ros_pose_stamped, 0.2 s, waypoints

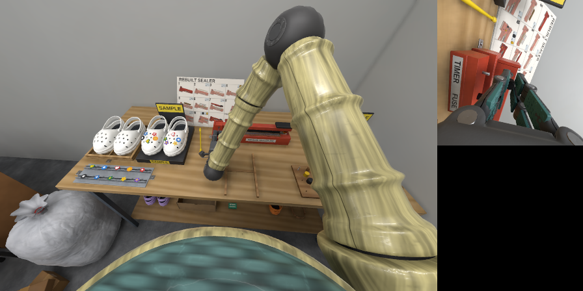R 719 53 96, 100 0 0, 0 0 100, 13. Base. Camera 131 6 609, 70 5 -71, 7 -100 0
pose: {position: {x: 0.7186, y: 0.0526, z: 0.0962}, orientation: {x: 0.501, y: 0.499, z: 0.500, w: 0.500}}
gripper: {position: 0.0130}
base: {forward: 0.0000, left: 0.0000, turn_left: 0.000}

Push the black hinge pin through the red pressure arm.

pose: {position: {x: 0.7232, y: 0.0523, z: 0.0964}, orientation: {x: 0.502, y: 0.499, z: 0.499, w: 0.500}}
gripper: {position: 0.0000}
